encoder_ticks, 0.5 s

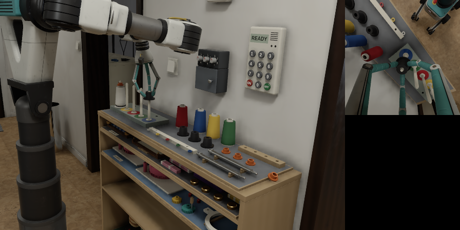R joints 78 23 -87 109 70 -94 -12, 551 8 158, 15 -5 -99, -13 99 -7, 29, tips 0 -21 199, 19 11 199, -18 10 199. Torso joints 437. Base. Camera -459 -1007 477, 73 63 -28, 66 -75 3
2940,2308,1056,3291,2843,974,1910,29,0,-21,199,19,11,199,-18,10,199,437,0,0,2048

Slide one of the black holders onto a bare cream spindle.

2870,2301,990,3247,2750,1053,1904,15,0,-8,195,1,1,193,0,0,193,436,0,0,2048
